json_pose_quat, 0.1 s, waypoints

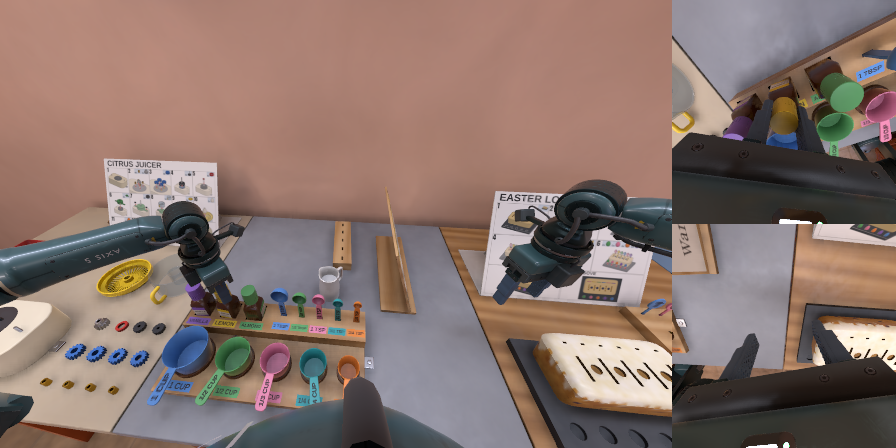R 417 -328 185, -1 0 -100, 30 -95 0, 71. L 405 302 120, 1 0 -100, -64 -77 -1, 30. Base. Head 5 38. Camera 115 8 568, 79 7 -61, 9 -100 0
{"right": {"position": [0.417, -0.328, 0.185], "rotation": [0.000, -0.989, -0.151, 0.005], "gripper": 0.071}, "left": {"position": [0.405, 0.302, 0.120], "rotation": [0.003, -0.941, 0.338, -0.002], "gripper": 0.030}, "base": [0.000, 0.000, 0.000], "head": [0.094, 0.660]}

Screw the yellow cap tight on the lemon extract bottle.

{"left": {"position": [0.404, 0.304, 0.118], "rotation": [0.004, -0.804, 0.595, 0.003], "gripper": 0.000}}
